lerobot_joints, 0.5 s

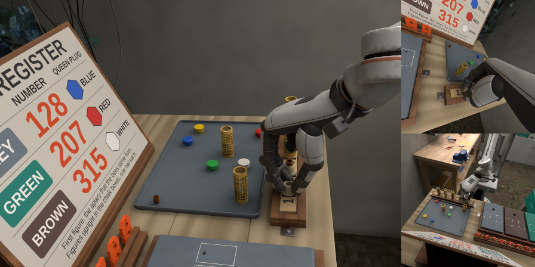R joints -2 -11 136 -55 33 61, 521 -46 52, 2 -3 -100, 86 -50 3, 6, tips 21 55 176, 35 82 178, 8 82 177, -14 61 79, -31 60 72. Torso joints 431. Camera 479 542 498, 28 -82 -50, -96 -27 -9
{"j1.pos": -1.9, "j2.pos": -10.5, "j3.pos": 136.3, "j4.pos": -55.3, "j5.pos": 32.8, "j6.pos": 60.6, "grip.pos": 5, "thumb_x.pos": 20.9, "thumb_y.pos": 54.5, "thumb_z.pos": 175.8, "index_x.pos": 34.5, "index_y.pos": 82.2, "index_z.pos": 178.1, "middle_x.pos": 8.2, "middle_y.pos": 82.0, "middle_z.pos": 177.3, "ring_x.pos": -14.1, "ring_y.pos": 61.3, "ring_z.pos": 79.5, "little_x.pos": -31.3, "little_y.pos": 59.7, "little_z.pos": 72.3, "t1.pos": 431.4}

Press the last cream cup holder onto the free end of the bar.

{"j1.pos": -1.9, "j2.pos": -10.6, "j3.pos": 136.6, "j4.pos": -55.6, "j5.pos": 32.5, "j6.pos": 61.0, "grip.pos": 7, "thumb_x.pos": 20.8, "thumb_y.pos": 52.0, "thumb_z.pos": 176.1, "index_x.pos": 34.4, "index_y.pos": 83.3, "index_z.pos": 178.1, "middle_x.pos": 8.3, "middle_y.pos": 84.0, "middle_z.pos": 177.7, "ring_x.pos": -14.3, "ring_y.pos": 61.0, "ring_z.pos": 79.6, "little_x.pos": -30.8, "little_y.pos": 59.7, "little_z.pos": 72.3, "t1.pos": 431.4}
